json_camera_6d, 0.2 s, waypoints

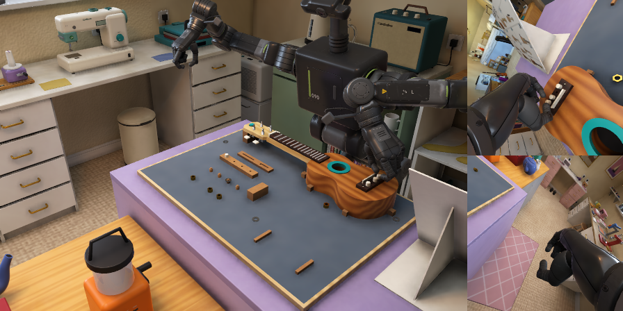R -172 -320 1541, 1 86 51, -76 33 -55, 10, tips 18 29 107, 18 65 107, 6 44 74, -10 40 66, -22 39 59. L 377 54 1074, 22 80 56, -33 -47 81, 5, tips 18 -32 106, 18 -62 108, 6 -44 73, -10 -41 63, -22 -40 57. Base. Camera 686, -1 -86 -51
{"right": {"position": [-0.172, -0.320, 1.541], "rotation": [0.646, 0.382, -0.661, -0.764, 0.334, -0.552], "gripper": 0.010, "thumb": [0.018, 0.029, 0.107], "index": [0.018, 0.065, 0.107], "middle": [0.006, 0.044, 0.074], "ring": [-0.010, 0.040, 0.066], "little": [-0.022, 0.039, 0.059]}, "left": {"position": [0.377, 0.054, 1.074], "rotation": [-0.917, 0.364, -0.163, -0.333, -0.475, 0.814], "gripper": 0.005, "thumb": [0.018, -0.032, 0.106], "index": [0.018, -0.062, 0.108], "middle": [0.006, -0.044, 0.073], "ring": [-0.010, -0.041, 0.063], "little": [-0.022, -0.040, 0.057]}, "base": [0.000, 0.000, 0.000]}

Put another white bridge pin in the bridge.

{"right": {"position": [-0.172, -0.320, 1.541], "rotation": [0.646, 0.382, -0.662, -0.764, 0.334, -0.553], "gripper": 0.011, "thumb": [0.018, 0.029, 0.106], "index": [0.017, 0.065, 0.107], "middle": [0.006, 0.044, 0.073], "ring": [-0.010, 0.040, 0.066], "little": [-0.021, 0.039, 0.059]}, "left": {"position": [0.376, 0.051, 1.073], "rotation": [-0.916, 0.368, -0.160, -0.334, -0.479, 0.812], "gripper": 0.006, "thumb": [0.017, -0.032, 0.106], "index": [0.017, -0.061, 0.108], "middle": [0.006, -0.044, 0.074], "ring": [-0.010, -0.041, 0.064], "little": [-0.021, -0.040, 0.058]}, "base": [0.000, 0.000, 0.000]}
